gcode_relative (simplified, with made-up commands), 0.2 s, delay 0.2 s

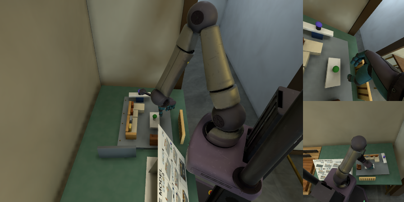R 359 -138 132, 2 -2 -100, -2 -100 2, 35, tips 15 22 124, 24 72 125, 6 72 125, -10 40 66, -22 39 59. Base. Camera 112 560 889, 31 -67 -68, -89 -45 4

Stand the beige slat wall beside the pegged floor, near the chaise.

G91 G1 X-14.7 Y-3.7 Z1.1 A-0.2 B0.0 C-7.9 S35.6
